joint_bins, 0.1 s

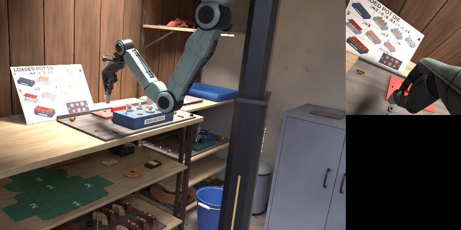R joints 13 18 116 -14 -99 17, 616 -160 187, 1 -1 -100, 80 -60 1, 2, tips 19 40 149, 22 70 150, 8 54 76, -13 51 68. Torso joints 703. Base. Camera -223 1355 528, 29 -92 -25, -94 -32 8

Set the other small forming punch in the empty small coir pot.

134 120 141 131 124 123 0 128 128 128 128 128 128 128 128 128 128 128 128 128 128 128 128
